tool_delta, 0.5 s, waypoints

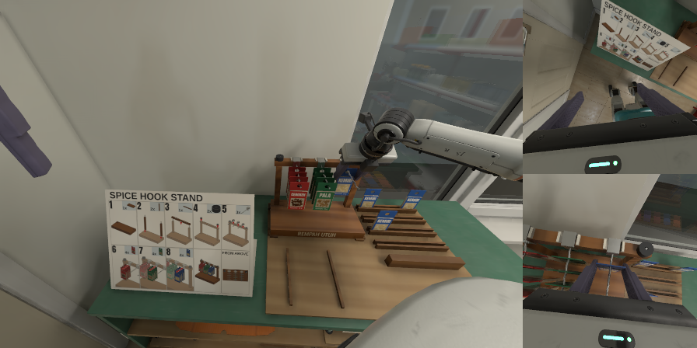R 292 380 512, 2 88 48, 100 0 -4, 58. L -303 107 134, 0 100 0, 87 0 50, 128. Base. Head -30 36. Camera 1386, 0 59 81, 100 0 0

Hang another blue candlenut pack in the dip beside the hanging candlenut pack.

R502500502500501500515 L500500500 B500500500 E501500
